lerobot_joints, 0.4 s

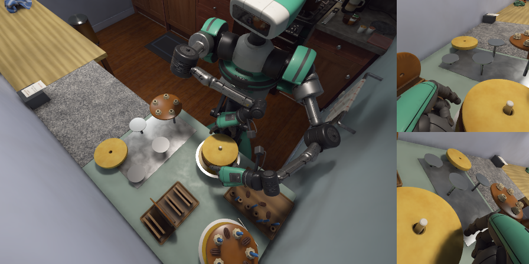R joints 112 -1 -101 95 94 -114 161, 382 42 165, 2 -2 -100, 36 -93 2, 59, tips 15 -4 124, 15 97 125, 6 43 74, -10 40 65, -21 39 59. L joints 71 43 -57 79 113 -77 -13, 515 115 164, -45 -35 -82, -60 80 -1, 59, tips 13 3 125, 13 -98 125, 6 -43 72, -10 -41 64, -21 -39 58. Torso joints 277. Base. Camera 790 142 887, -44 -24 -87, -50 87 1
{"right_j1.pos": 112.4, "right_j2.pos": -1.3, "right_j3.pos": -100.9, "right_j4.pos": 95.3, "right_j5.pos": 93.8, "right_j6.pos": -114.0, "right_j7.pos": 161.0, "right_grip.pos": 61, "right_thumb_x.pos": 15.1, "right_thumb_y.pos": -3.6, "right_thumb_z.pos": 124.4, "right_index_x.pos": 14.9, "right_index_y.pos": 97.1, "right_index_z.pos": 125.3, "right_middle_x.pos": 6.4, "right_middle_y.pos": 43.3, "right_middle_z.pos": 73.9, "right_ring_x.pos": -9.7, "right_ring_y.pos": 40.2, "right_ring_z.pos": 65.3, "right_little_x.pos": -21.4, "right_little_y.pos": 39.0, "right_little_z.pos": 59.0, "left_j1.pos": 71.0, "left_j2.pos": 43.4, "left_j3.pos": -56.9, "left_j4.pos": 79.2, "left_j5.pos": 112.6, "left_j6.pos": -76.8, "left_j7.pos": -13.5, "left_grip.pos": 61, "left_thumb_x.pos": 12.6, "left_thumb_y.pos": 3.3, "left_thumb_z.pos": 124.6, "left_index_x.pos": 13.1, "left_index_y.pos": -97.8, "left_index_z.pos": 125.1, "left_middle_x.pos": 6.1, "left_middle_y.pos": -43.3, "left_middle_z.pos": 72.3, "left_ring_x.pos": -9.7, "left_ring_y.pos": -40.7, "left_ring_z.pos": 64.2, "left_little_x.pos": -20.9, "left_little_y.pos": -39.5, "left_little_z.pos": 58.4, "t1.pos": 277.4, "forward.pos": 0.0, "left.pos": 0.0, "turn_left.pos": 0.0}

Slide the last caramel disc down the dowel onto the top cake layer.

{"right_j1.pos": 114.0, "right_j2.pos": -1.0, "right_j3.pos": -101.9, "right_j4.pos": 96.5, "right_j5.pos": 95.4, "right_j6.pos": -112.8, "right_j7.pos": 161.5, "right_grip.pos": 62, "right_thumb_x.pos": 15.4, "right_thumb_y.pos": -3.7, "right_thumb_z.pos": 124.4, "right_index_x.pos": 14.9, "right_index_y.pos": 98.0, "right_index_z.pos": 125.5, "right_middle_x.pos": 6.4, "right_middle_y.pos": 43.4, "right_middle_z.pos": 74.5, "right_ring_x.pos": -9.7, "right_ring_y.pos": 40.3, "right_ring_z.pos": 65.5, "right_little_x.pos": -21.3, "right_little_y.pos": 38.6, "right_little_z.pos": 59.5, "left_j1.pos": 71.4, "left_j2.pos": 42.8, "left_j3.pos": -56.9, "left_j4.pos": 77.9, "left_j5.pos": 112.5, "left_j6.pos": -77.3, "left_j7.pos": -14.1, "left_grip.pos": 63, "left_thumb_x.pos": 14.2, "left_thumb_y.pos": 3.8, "left_thumb_z.pos": 124.6, "left_index_x.pos": 14.5, "left_index_y.pos": -98.5, "left_index_z.pos": 125.1, "left_middle_x.pos": 6.1, "left_middle_y.pos": -43.3, "left_middle_z.pos": 73.3, "left_ring_x.pos": -9.7, "left_ring_y.pos": -40.7, "left_ring_z.pos": 66.3, "left_little_x.pos": -21.4, "left_little_y.pos": -39.5, "left_little_z.pos": 58.8, "t1.pos": 277.0, "forward.pos": 0.1, "left.pos": 0.0, "turn_left.pos": 0.0}
